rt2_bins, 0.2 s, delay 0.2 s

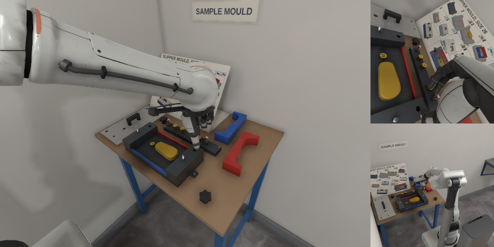R 609 13 99, 5 -8 -100, 74 68 -2, 52, tips 21 30 176, 34 103 178, 9 103 178, -14 57 94, -30 56 85. Base. Camera 226 -292 525, 60 54 -59, 64 -77 -6

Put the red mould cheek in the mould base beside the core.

0 146 107 128 132 131 170 156 128 128 128 128 128 128 128 128 128 128 128 128 128 128 128 128 128 128
